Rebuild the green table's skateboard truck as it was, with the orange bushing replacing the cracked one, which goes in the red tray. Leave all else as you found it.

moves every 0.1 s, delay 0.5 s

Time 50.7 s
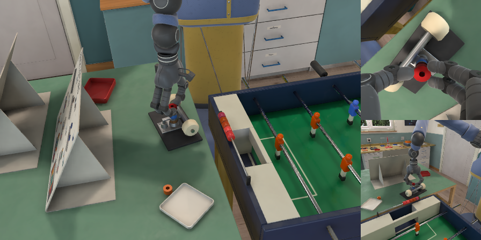C539 R478680492500600500446500416022t500477659i515520660m485523660e405536551

R501492501499501500500
R499491500499505500500
R497492499500509500500e489510500
R494494497501512500500e483519499
R490497496500515500500e485518500
R489499495500517500500
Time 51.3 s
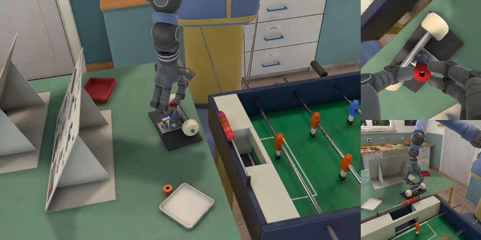C539 R478679492500600500446500416022t500477659i515520660m485523660e405535552

R490499495500518500500m500496498
R491500496500518500500t500505498i500495498m500495498
R491501496500518500500t500506497m500494497e489517499
R491502496500517500500i500494497e486524498
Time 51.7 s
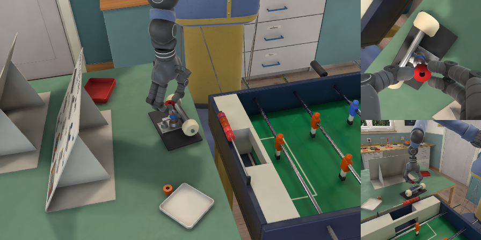C539 R475677490500600500429500429022t500477659i515520660m485523660e399540552

R490503496500517501500t500507497e488522498
R491503496500518501500e492514499
R493503497500518500500e495510499
R493503497500517500500
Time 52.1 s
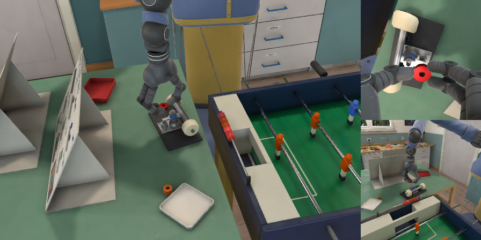C539 R471677488501600500415500448022t500477659i515520660m485523660e395544553

R492503496500517500500
R492504496499518500500
R492504497499518500500
R493504497500517500500
